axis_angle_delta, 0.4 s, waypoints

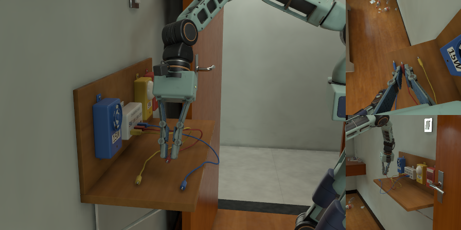R 462 440 77, -4 42 -91, 99 12 1, 10. Camera 204 1205 368, 30 -92 -25, -95 -31 0

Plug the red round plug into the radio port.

position: 0.0 -7.2 6.5; rotation: 0.01 0.00 -1.00 16.0; gripper: 0.0
